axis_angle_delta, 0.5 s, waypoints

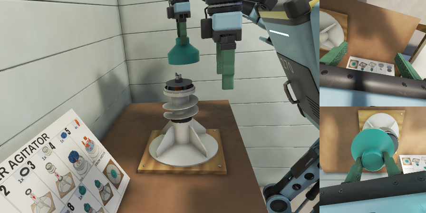R 446 -113 418, -1 0 -100, -23 97 0, 47. L 341 265 380, 0 0 -100, 0 100 0, 110. Base. Camera 394 762 507, 17 -92 -36, -99 -14 -9

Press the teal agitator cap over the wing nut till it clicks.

right position: 1.9 5.6 -1.7; rotation: 0.05 -0.26 0.96 1.5; gripper: 3.7
left position: 0.0 0.0 0.0; rotation: -0.97 0.24 0.00 0.1
base: 0.0 0.0 0.0
